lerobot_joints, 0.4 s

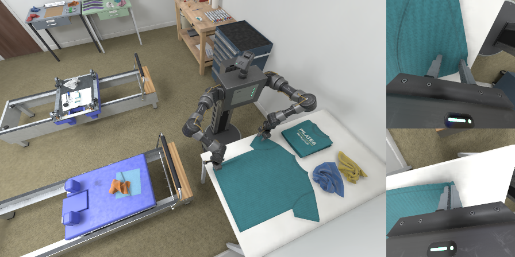R joints 104 48 -122 96 -68 7 45, 522 -405 844, 0 0 -100, -100 -2 0, 4. L joints 104 7 -126 119 -54 -3 -72, 408 97 814, 0 0 -100, -100 -2 0, 41. Torso joints 677. Base. Camera 881 -691 2081, -52 17 -84, 34 94 -2
{"right_j1.pos": 104.1, "right_j2.pos": 48.2, "right_j3.pos": -122.0, "right_j4.pos": 96.0, "right_j5.pos": -68.0, "right_j6.pos": 7.0, "right_j7.pos": 45.1, "right_grip.pos": 4, "left_j1.pos": 104.4, "left_j2.pos": 7.2, "left_j3.pos": -125.6, "left_j4.pos": 119.1, "left_j5.pos": -53.8, "left_j6.pos": -2.6, "left_j7.pos": -72.2, "left_grip.pos": 37, "t1.pos": 676.6, "forward.pos": 0.0, "left.pos": 0.0, "turn_left.pos": 0.0}

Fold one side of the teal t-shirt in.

{"right_j1.pos": 104.1, "right_j2.pos": 48.1, "right_j3.pos": -122.0, "right_j4.pos": 95.9, "right_j5.pos": -68.1, "right_j6.pos": 7.1, "right_j7.pos": 45.0, "right_grip.pos": 6, "left_j1.pos": 104.1, "left_j2.pos": 7.4, "left_j3.pos": -125.9, "left_j4.pos": 117.8, "left_j5.pos": -53.6, "left_j6.pos": -2.2, "left_j7.pos": -73.5, "left_grip.pos": 19, "t1.pos": 676.2, "forward.pos": 0.0, "left.pos": 0.0, "turn_left.pos": 0.0}
